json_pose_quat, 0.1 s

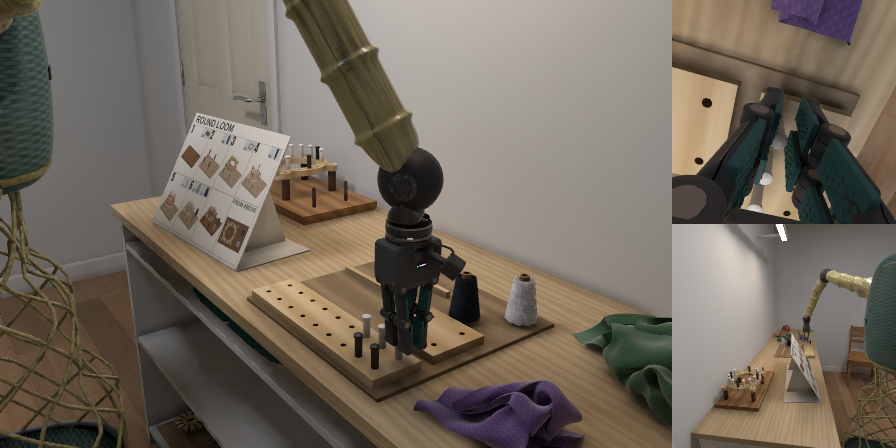R 635 -725 72, 0 0 -100, -98 -20 0, 13. Base. Camera 237 -1443 521, 36 88 -33, 92 -38 -1
{"arm": {"position": [0.635, -0.725, 0.072], "rotation": [0.002, -0.774, 0.633, 0.001], "gripper": 0.013}, "base": [0.000, 0.000, 0.000]}

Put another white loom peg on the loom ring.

{"arm": {"position": [0.636, -0.726, 0.078], "gripper": 0.007}}
